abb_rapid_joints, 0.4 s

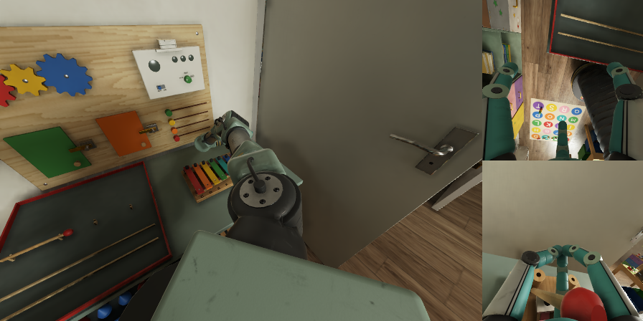R joints 75 66 -127 52 116 -151 -72, 194 -787 139, -83 -55 2, -55 83 1, 0, tips 0 -8 147, 6 3 147, -6 3 148. L joints 113 19 -104 70 -105 113 -78, 578 117 291, 0 0 -100, 0 -100 0, 142, tips 0 82 147, 71 -41 147, -71 -41 147. Torso joints 247. Base. Head -75 41. Camera 48 -84 591, 20 -72 -66, -96 -27 0
T_ROB_R: MoveAbsJ [75.3,66.1,-126.8,51.8,115.8,-150.5,-72.0], vmax, fine, tool0;
T_ROB_R: g_MoveTo 0.0;
T_ROB_R: Set_thumb [0.0,-8.1,147.4];
T_ROB_R: Set_index [6.4,3.0,147.5];
T_ROB_R: Set_middle [-6.3,2.9,147.5];
T_ROB_L: MoveAbsJ [113.3,19.1,-103.8,69.9,-104.5,112.7,-78.3], vmax, fine, tool0;
T_ROB_L: g_MoveTo 142.1;
T_ROB_L: Set_thumb [0.0,82.0,146.6];
T_ROB_L: Set_index [71.1,-41.0,146.5];
T_ROB_L: Set_middle [-71.1,-41.0,146.5];
Set_torso [247.5];
Set_base [0.0,0.0,0.0];
Set_head [-74.6,41.4];

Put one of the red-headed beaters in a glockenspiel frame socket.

T_ROB_R: MoveAbsJ [76.4,67.4,-124.8,52.3,115.8,-148.6,-73.1], vmax, fine, tool0;
T_ROB_R: g_MoveTo 35.7;
T_ROB_R: Set_thumb [0.0,-26.2,146.8];
T_ROB_R: Set_index [25.2,13.4,146.8];
T_ROB_R: Set_middle [-25.1,13.4,146.8];
Set_base [0.1,0.0,0.0];
Set_head [-74.4,41.5];
